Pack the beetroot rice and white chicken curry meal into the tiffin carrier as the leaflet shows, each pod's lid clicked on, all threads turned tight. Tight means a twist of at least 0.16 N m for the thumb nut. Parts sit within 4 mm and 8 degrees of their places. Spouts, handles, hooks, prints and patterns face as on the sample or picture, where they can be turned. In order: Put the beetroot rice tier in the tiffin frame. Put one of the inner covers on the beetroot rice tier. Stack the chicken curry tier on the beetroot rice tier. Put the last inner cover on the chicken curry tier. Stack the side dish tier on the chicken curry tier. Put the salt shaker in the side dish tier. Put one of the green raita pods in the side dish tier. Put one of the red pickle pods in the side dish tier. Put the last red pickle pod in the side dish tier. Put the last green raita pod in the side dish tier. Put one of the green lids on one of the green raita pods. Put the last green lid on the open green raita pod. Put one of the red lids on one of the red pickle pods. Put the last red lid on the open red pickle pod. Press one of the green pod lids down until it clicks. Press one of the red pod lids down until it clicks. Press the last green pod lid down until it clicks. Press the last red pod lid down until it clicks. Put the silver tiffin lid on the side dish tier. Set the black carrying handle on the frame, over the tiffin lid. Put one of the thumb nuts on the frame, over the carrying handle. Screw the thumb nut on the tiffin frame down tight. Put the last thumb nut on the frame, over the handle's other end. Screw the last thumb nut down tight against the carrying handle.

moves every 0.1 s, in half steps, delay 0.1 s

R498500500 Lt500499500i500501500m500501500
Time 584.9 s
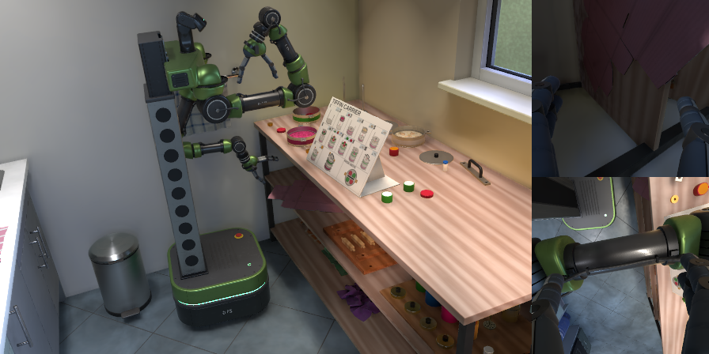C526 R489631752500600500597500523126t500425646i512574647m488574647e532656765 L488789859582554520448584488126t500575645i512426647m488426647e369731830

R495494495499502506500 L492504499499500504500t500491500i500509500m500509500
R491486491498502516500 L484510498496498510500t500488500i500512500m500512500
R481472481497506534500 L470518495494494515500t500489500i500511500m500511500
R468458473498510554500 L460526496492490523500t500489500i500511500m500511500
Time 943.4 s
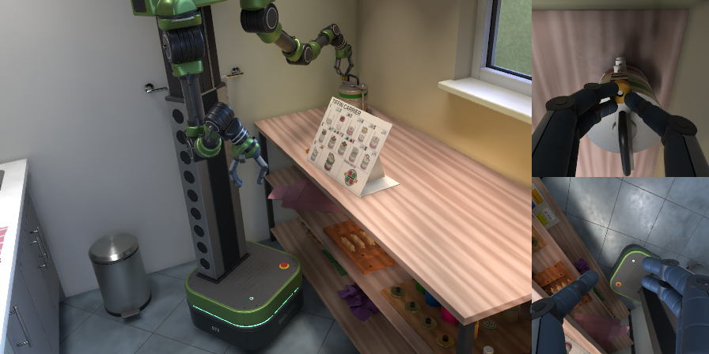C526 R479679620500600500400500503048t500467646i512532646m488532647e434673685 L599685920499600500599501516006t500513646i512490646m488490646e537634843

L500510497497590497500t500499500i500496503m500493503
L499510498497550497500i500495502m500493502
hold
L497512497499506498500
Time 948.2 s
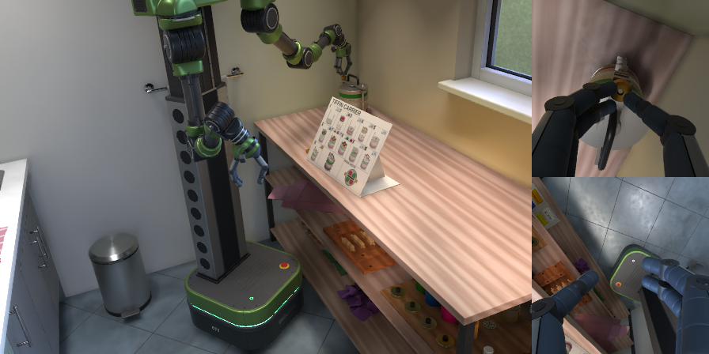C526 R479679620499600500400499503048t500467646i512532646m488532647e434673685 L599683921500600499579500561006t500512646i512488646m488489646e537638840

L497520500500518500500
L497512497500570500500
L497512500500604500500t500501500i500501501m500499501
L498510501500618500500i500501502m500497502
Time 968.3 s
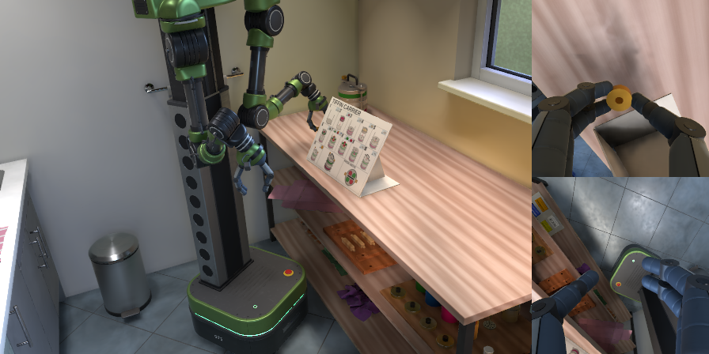C526 R483679606499600500400499503048t500467646i512532646m488532647e438673671 L554711805500600499598500482018t500519644i512483646m488484646e483669744

L582446596t500487496i500512496m500511496
L582448596
L582448596
L583450597
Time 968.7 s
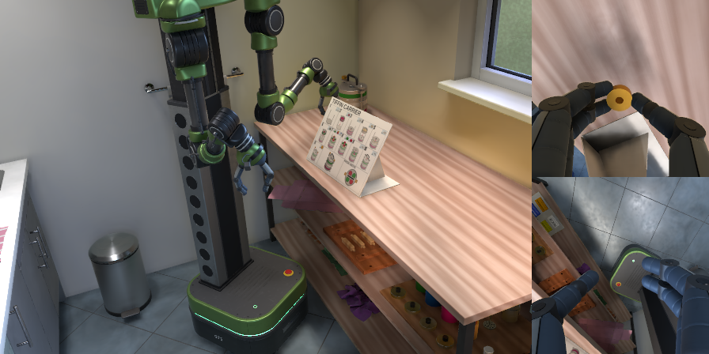C526 R483679606499600500400499503048t500467646i512532646m488532647e438673671 L569701823500600499598500482019t500519645i512483647m488484646e500673764

L583452597
L583454597
L583454597t500485494i500513495
L583456597t500483493i500514494m500513495
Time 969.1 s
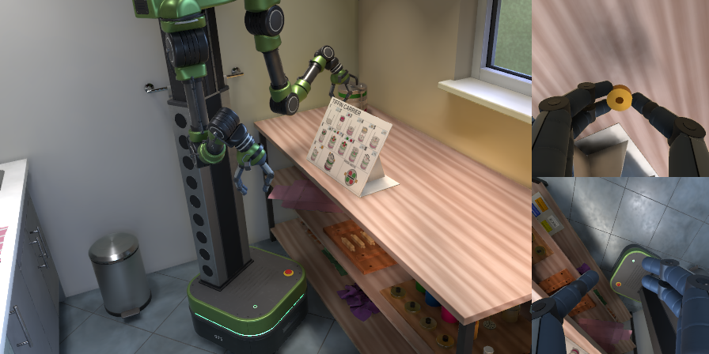C526 R483679606499600500400499503048t500467646i512532646m488532647e438673671 L585693840499600499598500482019t500519645i512483647m488484646e516670783

L583458597t500481492i500516494m500515494
L583460597i500517493m500516494
L583464597
L582472596
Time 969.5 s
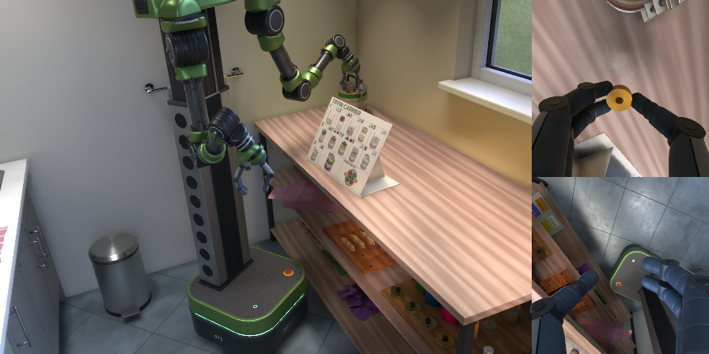C526 R483679606499600500400499503048t500467646i512532646m488532647e438673671 L600686858499600499598501482018t500519645i512483646m488484646e531661801

L578480591
L562490573
L543498550
L522502526
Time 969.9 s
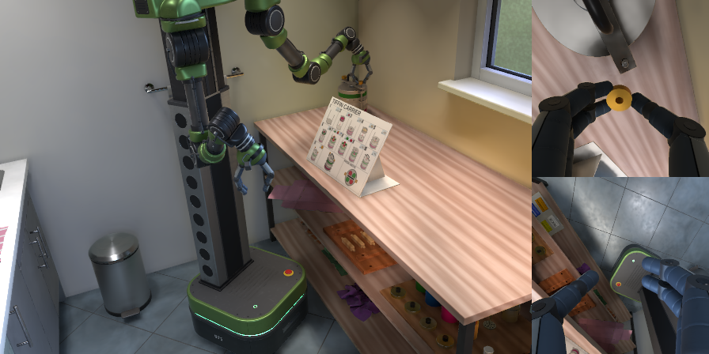C526 R483679606499600500400499503048t500467646i512532646m488532647e438673671 L615682874499600498598501482018t500519645i512483646m488484646e543647815

hold
Lt500484494i500515495m500514495
Lt500487496i500512496m500511496
hold
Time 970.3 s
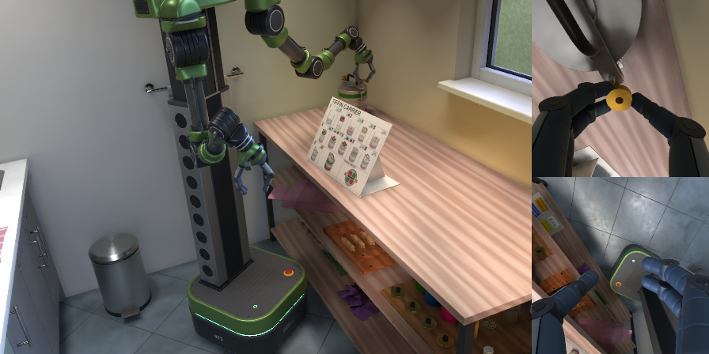C526 R483679606499600500400499503048t500467646i512532646m488532647e438673671 L618683878500600499598500482018t500519645i512483646m488484646e545643817

hold
Lt500487495
hold
L496496498
hold
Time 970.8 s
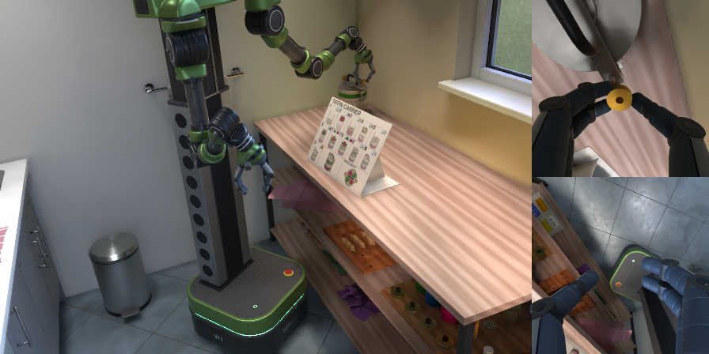C526 R483679606499600500400499503048t500467646i512532646m488532647e438673671 L618683878500600499598500482019t500519645i512483647m488484646e545644817

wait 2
L492500506501502502500
L488502513504502502500
L485506516
L486510515504500502500
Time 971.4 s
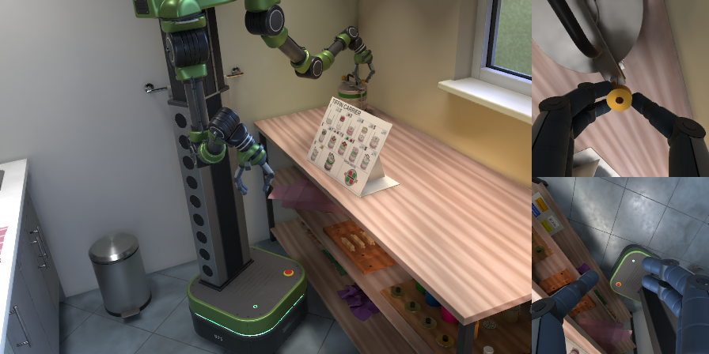C526 R483679606499600500400499503048t500467646i512532646m488532647e438673671 L617683878499600500598501481019t500519645i512483647m488484646e545643817

L489514509
L494516505
L496516501
L497512500
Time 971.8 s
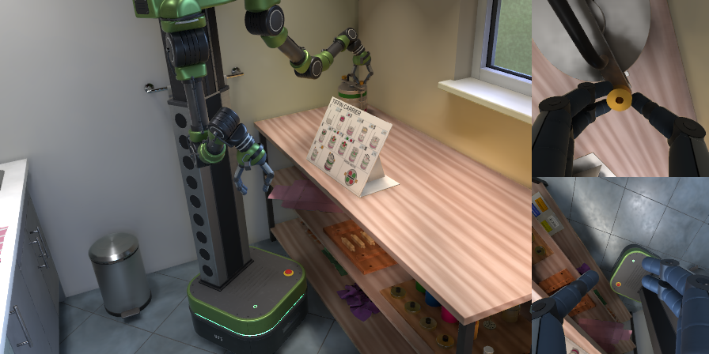C526 R483679606499600500400499503048t500467646i512532646m488532647e438673671 L615686881498600502598502481019t500519645i512483647m488484646e544644817

hold
hold
hold
Lt500493498i500506498m500505498
Lt500499500i500501500m500500501
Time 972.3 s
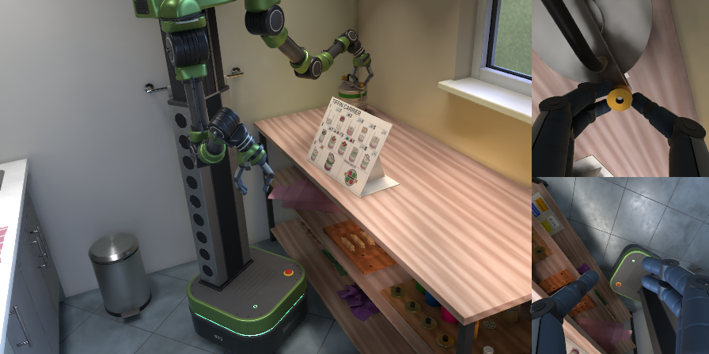C526 R483679606499600500400499503048t500467646i512532646m488532647e438673671 L615687881498600502598502481021t500521645i512483647m488483647e544644817

Lt500501500i500498500m500498500
Lt500502500i500497500m500497500
L497490500499500498500t500502500
L497478500
L497470500497500497500
L499468498497500497500i500498500m500498500
L499478498
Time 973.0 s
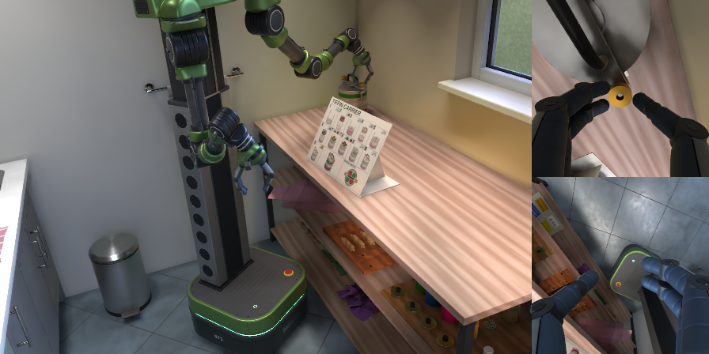C526 R483679606499600500400499503048t500467646i512532646m488532647e438673671 L615685881499600501598501481025t500523645i512480647m488480646e544643818

Lm500498500
hold
hold
Lt500492500i500509500m500509500
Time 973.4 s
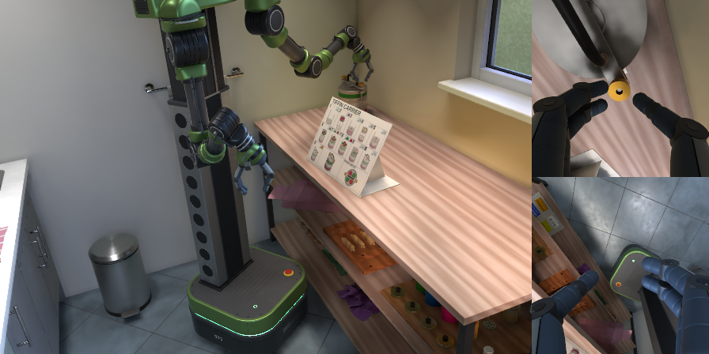C526 R483679606499600500400499503048t500467646i512532646m488532647e438673671 L616682880500600500598500481027t500523645i512478647m488478647e544643818

Lt500490500i500510500m500510500
Lm500509500
hold
hold
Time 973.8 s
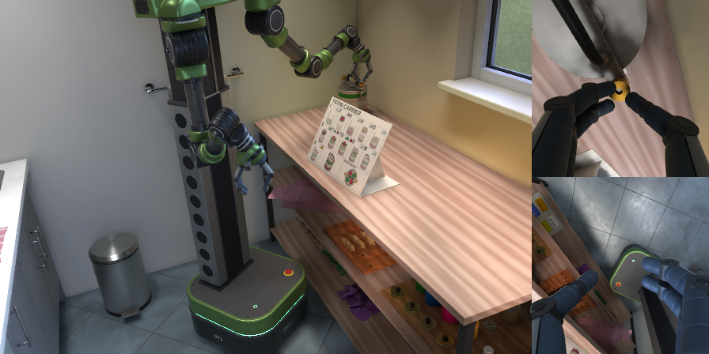C526 R483679606499600500400499503048t500467646i512532646m488532647e438673671 L616682880500600500598500481009t500514645i512487647m488487647e544643818

hold
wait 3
L497498500500468500500
L497498500500434500500
L497498500500410500500
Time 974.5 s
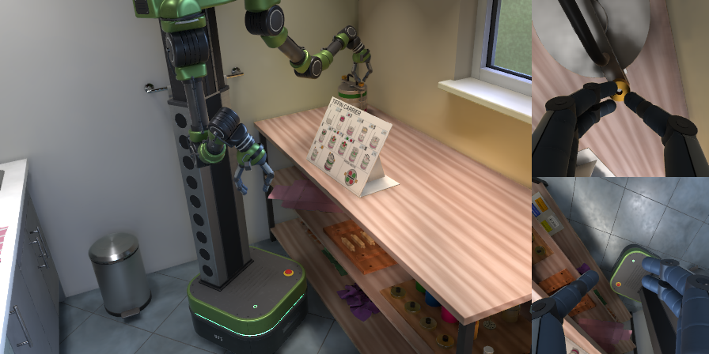C526 R483679606499600500400499503048t500467646i512532646m488532647e438673671 L616682881499600500600501492007t500513645i512488647m488489647e544643818

L497498500500410500500
L497508500502438499500
L497520500502476499500
L497518500500536500500
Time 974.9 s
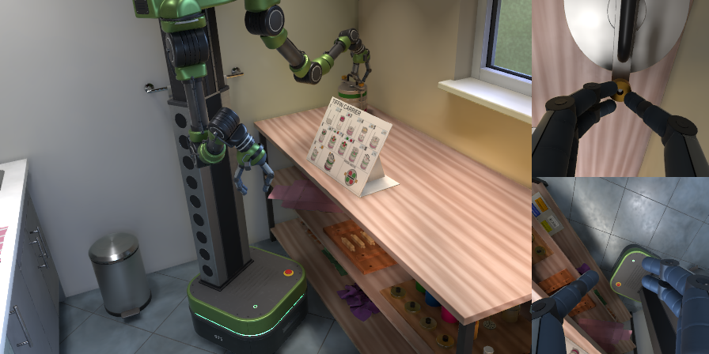C526 R483679606499600500400499503048t500467646i512532646m488532647e438673671 L616683881500600500593500538007t500513645i512488647m488489647e543648812

L497512500500586500500
L497512500500618500500i500501500
L498510501499630498500t500498500i500500501m500498501
L500510500499632498500t500497500i500500502m500496502
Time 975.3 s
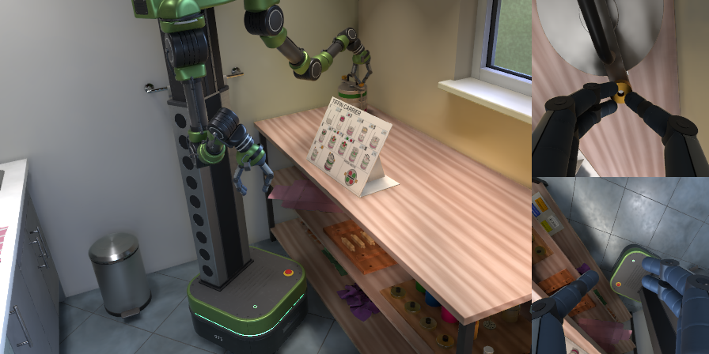C526 R483679605500600500400500503048t500467646i512532646m488532647e438673671 L615684880499600501599501489007t500513646i512489646m488490646e544645816

L500510500496632498500t500496500m500495503
L500510500496632498500i500500502m500494503
L499508498496626498500t500496499i500500502m500494503
L499500498496588498500
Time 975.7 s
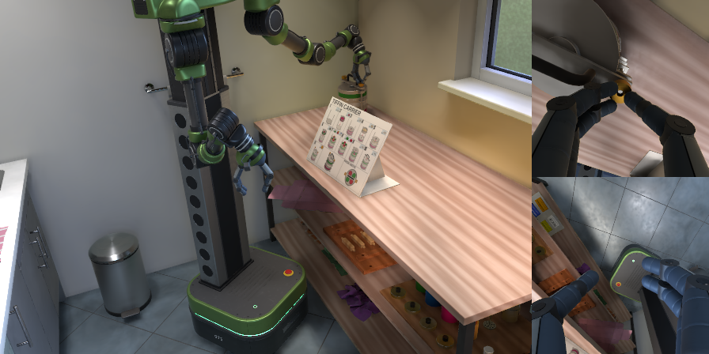C526 R483679605500600500400500504048t500467646i512532646m488532647e438673671 L615684880499600501562502421007t500513646i512489647m488489647e550631826

L500490497497538500500
L499490498499470498500
L499490498499418498500t500502500i500500498m500502498
L495492497499386498500i500500498
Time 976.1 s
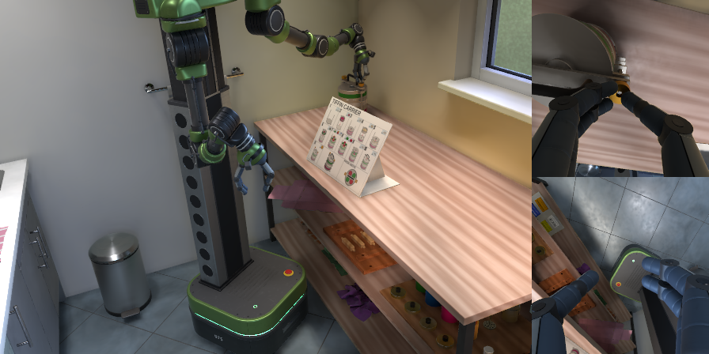C526 R483679606499600500400499503048t500467646i512532646m488532647e438673671 L616683881499600501550501414006t500509645i512489648m488484649e553623829

L496492495499374498500
L497496497500370500500
L499498498500370500500
L500500500502370499500
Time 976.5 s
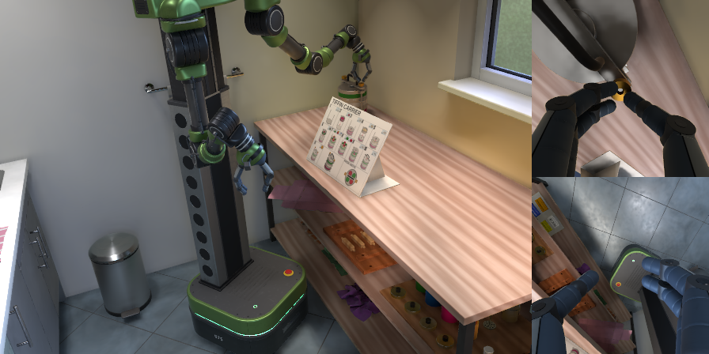C526 R483679606499600500400499504048t500467646i512532646m488532647e438673671 L615682881499600500596501474007t500512646i512489646m488488646e546640821

L500502500502378499500
L499510498500416497500
L499518498500466497500
L496516498500532500500
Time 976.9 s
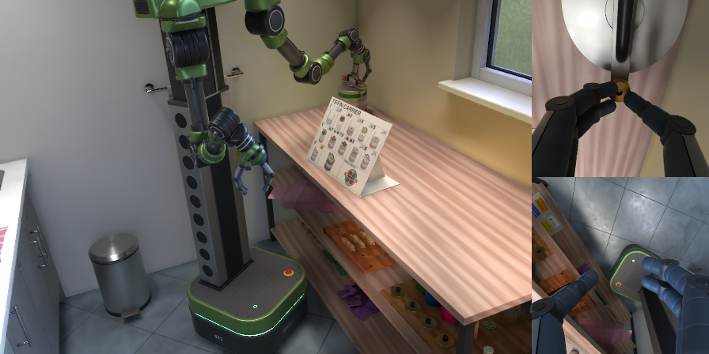C526 R483679606499600500400499503048t500467646i512532646m488532647e438673671 L616683881500600500593500537007t500512646i512489646m488488646e543648813

L496512498501586502500
L497510500500618500500i500500502m500499502
L497510500499630498500i500499502
L497510500497632500500t500500499i500498503m500497503
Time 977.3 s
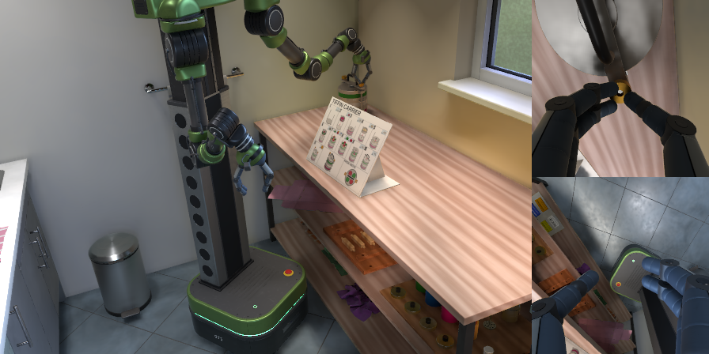C526 R483679605500600500400500503048t500467646i512532646m488532647e438673671 L615684880499600501599501489006t500513646i512489646m488490646e544645816

L498510501497632500500m500495503
L500510500497634500500t500499499i500496503m500493503
L499510498496626498500t500498500i500494503m500491503
L500510497496588498500
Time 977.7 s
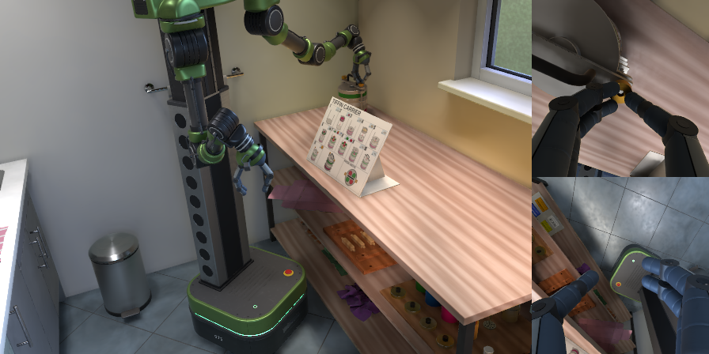C526 R483679605500600500400500504048t500467646i512532646m488532647e438673671 L615684881499600502561502421006t500513645i512491647m488490647e550631826

L499510496496546498500
Lt500500501i500498499m500500499
Li500497499
Lt500501500i500496499
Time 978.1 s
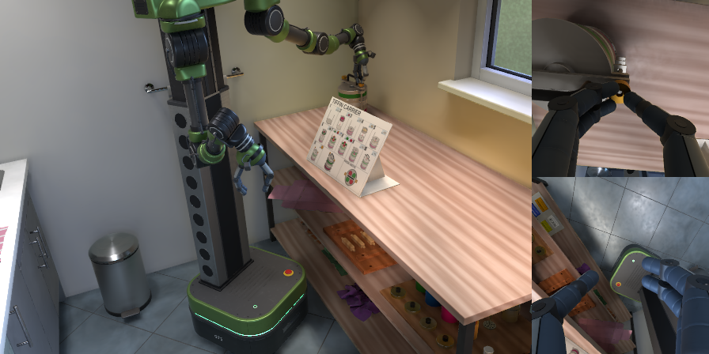C526 R483679606500600500400500503048t500467646i512532646m488532647e438673671 L615684880500600501537501407006t500512646i512490646m488489646e554620830

L499508498i500494500
L497498497t500500499i500495501m500500501
L497486497499494498500i500496503m500500502
L499486498499456498500
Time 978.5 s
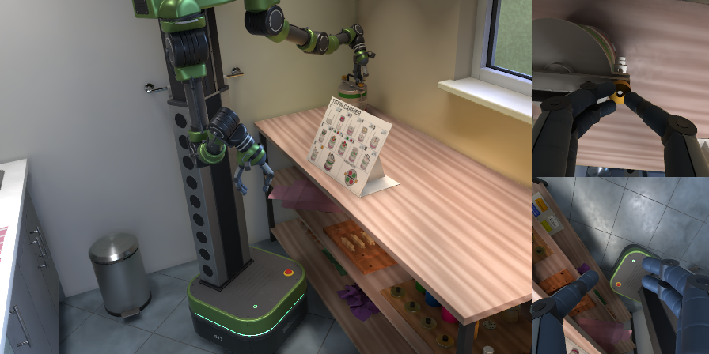C526 R483679606499600500400499503048t500467646i512532646m488532647e438673671 L615684881499600501537501407009t500513645i512485646m488489646e554620831

L499488498499414498500i500504500m500501500
L496494498500384500500m500500499
L496494495500374500500
L497496497499372498500
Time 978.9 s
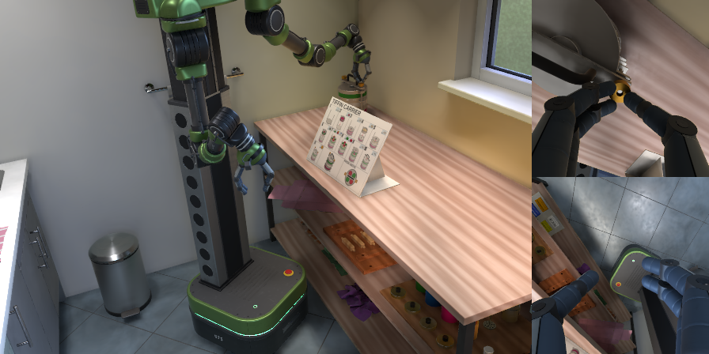C526 R483679606499600500400499503048t500467646i512532646m488532647e438673671 L615683881499600500578501438007t500512645i512487647m488489647e549632826

L499498498500370497500
L500500500502370499500
L500500500502378499500
L499508498500416497500
